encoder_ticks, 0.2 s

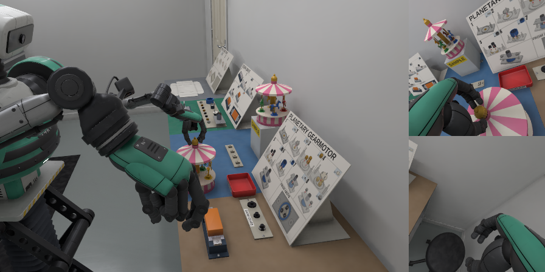R joints 133 77 -109 102 -98 78 -146, 498 -401 1210, -1 -1 -100, 98 -18 -1, 34, tips 15 22 124, 24 72 126, 6 71 125, -10 40 66, -21 39 60. L joints 35 51 -31 118 27 -97 67, 495 283 999, 2 0 -100, -85 -52 -2, 26, tips 15 -26 124, 24 -67 125, 6 -67 125, -9 -40 63, -22 -39 56. Torso joints 322. Base. Camera 561 -768 1512, -3 90 -43, 100 1 -4
3563,2928,812,3205,931,2936,385,34,15,22,124,24,72,126,6,71,125,-10,40,66,-21,39,60,2445,2628,1693,3387,2351,947,2808,26,15,-26,124,24,-67,125,6,-67,125,-9,-40,63,-22,-39,56,322,0,0,2048

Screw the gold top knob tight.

3563,2929,812,3206,931,2937,385,34,15,22,124,24,72,126,6,71,125,-10,40,65,-21,39,60,2476,2577,1671,3359,2298,853,2883,16,15,-31,124,23,-62,125,6,-63,125,-10,-40,67,-21,-39,60,322,0,0,2048
